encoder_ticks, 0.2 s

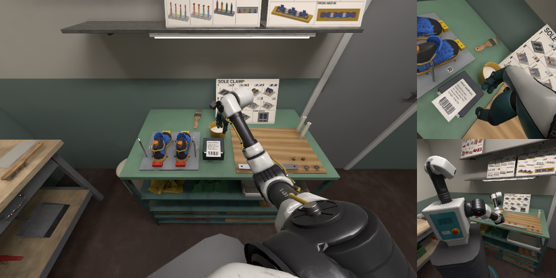R joints 29 29 97 27 -95 16, 526 -390 208, -11 11 -99, 97 -20 -13, 36, tips 15 21 125, 23 72 125, 7 73 125, -10 40 66, -21 39 59. Torso joints 455. Base. Head -30 45. Camera 62 -45 710, 61 -35 -71, -50 -87 0
2379,2380,3150,2360,962,2230,36,15,21,125,23,72,125,7,73,125,-10,40,66,-21,39,59,455,0,0,2048,1706,2559

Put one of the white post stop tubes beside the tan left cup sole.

2332,2474,3131,2385,1014,2303,37,15,21,125,24,73,125,7,73,125,-10,40,66,-21,39,59,455,0,0,2048,1707,2559
